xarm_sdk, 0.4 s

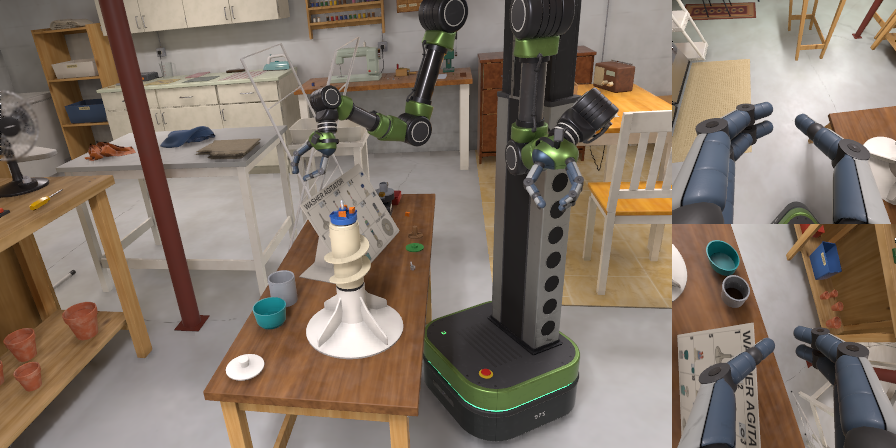R 633 -158 356, 67 -8 -74, 55 -62 56, 21, tips 0 -19 145, 12 19 147, -12 20 146. L 317 551 422, 52 57 -64, 71 -70 -4, 24, tips 0 21 146, 12 -20 146, -12 -19 146. Base. Camera 1055 1316 852, -30 -86 -41, -92 37 -10
right.set_servo_cartesian([633.0, -158.4, 355.7, 142.7, -21.8, 57.6])
right.set_gripper_position(144)
right.move_thumb(0.0, -18.9, 145.1)
right.move_index(11.5, 19.0, 146.9)
right.move_middle(-11.5, 20.1, 146.5)
left.set_servo_cartesian([316.9, 551.1, 421.9, -176.3, -50.3, 42.8])
left.set_gripper_position(159)
left.move_thumb(0.0, 20.9, 145.8)
left.move_index(11.5, -20.5, 146.3)
left.move_middle(-11.5, -19.0, 146.3)
base.move(0.0, 0.0, 0.0)

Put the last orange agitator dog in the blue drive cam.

right.set_servo_cartesian([631.6, -160.5, 356.5, 142.7, -21.8, 57.5])
right.move_thumb(0.0, -18.8, 145.2)
right.move_index(11.5, 18.9, 146.9)
right.move_middle(-11.5, 20.0, 146.5)
left.set_servo_cartesian([315.1, 548.2, 423.9, -176.3, -50.4, 42.7])
left.set_gripper_position(160)
left.move_thumb(0.0, 20.8, 145.9)
left.move_index(11.5, -20.7, 146.3)
left.move_middle(-11.5, -19.1, 146.3)
base.move(9.8, 15.1, -2.4)
